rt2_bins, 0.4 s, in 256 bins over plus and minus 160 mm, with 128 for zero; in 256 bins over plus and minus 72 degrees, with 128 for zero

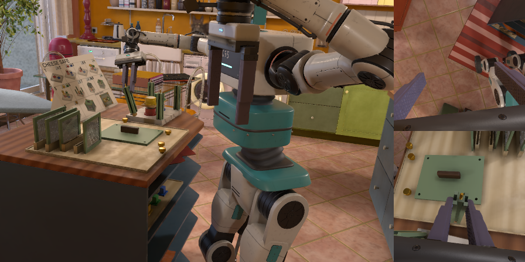R 356 -497 1019, 18 56 -81, 80 -57 -22, 24. L 310 370 1170, 0 0 -100, 0 -100 0, 128. Base. Camera 618 1008 1356, -34 -88 -32, -94 34 5

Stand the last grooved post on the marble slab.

0 106 74 129 130 105 119 226 128 128 128 128 128 128 0 128 128 128
